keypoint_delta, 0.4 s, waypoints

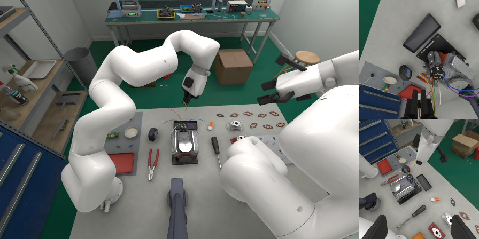R 301 378 378, -67 70 26, 49 14 86, 89. L 36 547 503, -33 90 -28, 67 1 -75, 4. Camera 797, 0 82 57, 100 0 0

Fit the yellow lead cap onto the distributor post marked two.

R500500500500500500500500500 L503514501485484479489484470
